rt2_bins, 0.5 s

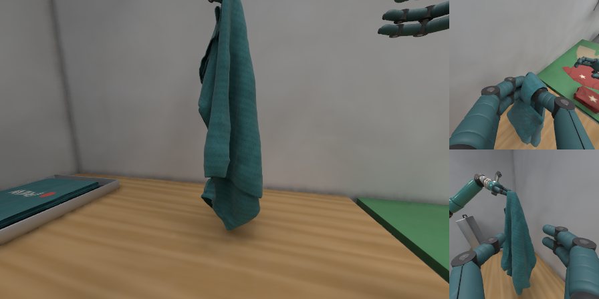R 449 -334 481, 67 73 14, 74 -68 0, 60, tips 0 -39 145, 12 38 147, -12 38 147. L 615 -64 599, 38 -79 -47, -91 -41 -4, 0, tips 0 12 146, 12 -5 148, -12 -6 148. Base. Head -8 10. Camera 200 -13 302, 98 -14 -17, -14 -99 0

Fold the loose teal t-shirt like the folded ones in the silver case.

0 135 119 161 135 122 130 133 128 128 128 128 128 128 128 128 128 143 125 122 124 128 140 255 128 128 128 128 128 128 128 128 128 128 128 128 128 128
